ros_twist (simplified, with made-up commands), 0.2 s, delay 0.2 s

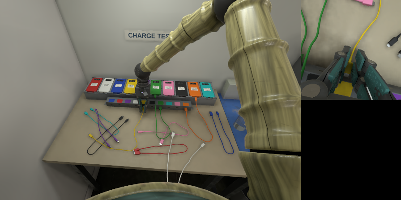R 715 -88 844, -27 7 -96, 27 96 -1, 14. Base. Camera 130 -16 1495, 70 -14 -70, -19 -98 0

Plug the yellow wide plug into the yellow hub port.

twist: {linear: {x: 0.023, y: -0.005, z: 0.000}, angular: {x: 0.00, y: 0.00, z: 0.00}}
gripper: {position: 0.000}
cmd_vel: {linear: {x: 0.000, y: 0.000}, angular: {z: 0.00}}
